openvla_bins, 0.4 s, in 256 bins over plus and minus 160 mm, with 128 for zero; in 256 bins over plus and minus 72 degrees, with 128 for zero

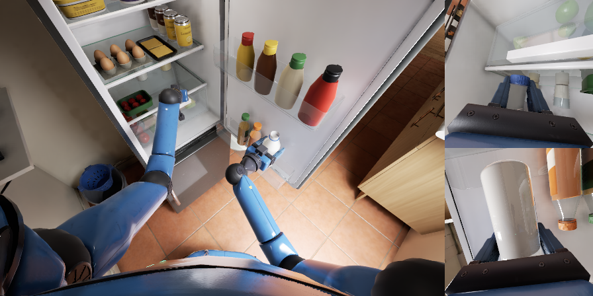R 203 -10 755, 70 -44 56, -70 -59 41, 72. L -201 -257 894, -5 -35 93, -100 5 -3, 36. Camera 801, 0 -57 -82

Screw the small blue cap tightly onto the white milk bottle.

80 156 119 128 118 115 169 165 181 99 123 139 145 2
